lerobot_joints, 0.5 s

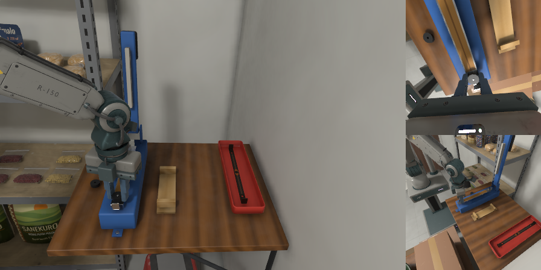R joints -6 27 24 102 -13 54 -40, 513 204 87, -1 0 -100, 97 -25 0, 24. Torso joints 468. Base. Camera 636 -306 575, 12 84 -53, 99 -10 7
{"j1.pos": -5.9, "j2.pos": 27.3, "j3.pos": 23.8, "j4.pos": 102.2, "j5.pos": -13.2, "j6.pos": 53.6, "j7.pos": -40.3, "grip.pos": 22, "t1.pos": 468.4, "forward.pos": 0.0, "left.pos": 0.0, "turn_left.pos": 0.0}

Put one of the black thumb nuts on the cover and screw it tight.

{"j1.pos": -11.5, "j2.pos": 26.3, "j3.pos": 16.3, "j4.pos": 102.2, "j5.pos": -8.7, "j6.pos": 52.9, "j7.pos": -10.6, "grip.pos": 17, "t1.pos": 468.3, "forward.pos": -0.2, "left.pos": 0.0, "turn_left.pos": 0.0}
